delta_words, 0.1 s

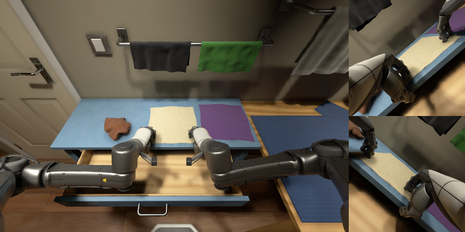R 91 586 372, -5 96 27, -17 -27 95, 52, tips 13 17 134, 25 84 135, 6 87 135, -12 85 132. L -110 586 370, 4 96 26, -16 27 -95, 56, tips 12 -13 134, 25 -84 136, 6 -86 135, -11 -84 131. Base. Head 0 47. Camera 1412, 0 73 68, 100 0 0

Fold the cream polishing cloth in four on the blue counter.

R left 1 down 1 near 3 tipaway 1 tipleft 1 close 7t501504500i500496500m500495500r500496500 L down 1 near 3 tipaway 1 close 5t500498500i500503500m500504500r500504500 B500500500 E499500
